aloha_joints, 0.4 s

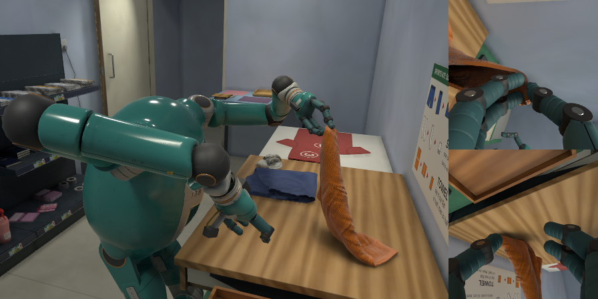R joints 50 123 -40 117 148 -55 -151, 388 -337 1063, 24 53 -81, -90 43 1, 46, tips 0 -32 146, 12 31 147, -12 31 146. L joints 77 58 -27 125 -119 63 36, 517 38 1206, 67 -66 -34, 23 -25 94, 0, tips 0 9 147, 12 -7 148, -12 -7 147. Torso joints 458. Base. Camera 512 -995 1476, -26 91 -33, 96 29 3
[1.349, 1.019, -0.477, 2.189, -2.079, 1.093, 0.632, 0.00, 0.000, 0.009, 0.147, 0.012, -0.007, 0.148, -0.012, -0.007, 0.147, 0.864, 2.144, -0.695, 2.041, 2.581, -0.954, -2.633, 0.36, 0.000, -0.032, 0.146, 0.012, 0.031, 0.147, -0.012, 0.031, 0.146, 0.458, 0.000, 0.000, 0.000]

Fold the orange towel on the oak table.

[1.402, 1.079, -0.367, 2.190, -1.981, 1.104, 0.629, 0.00, 0.000, -0.022, 0.129, 0.012, 0.016, 0.135, -0.012, 0.014, 0.136, 0.864, 2.145, -0.695, 2.042, 2.581, -0.954, -2.633, 0.36, 0.000, -0.032, 0.146, 0.012, 0.031, 0.147, -0.012, 0.030, 0.146, 0.458, 0.000, 0.000, 0.000]
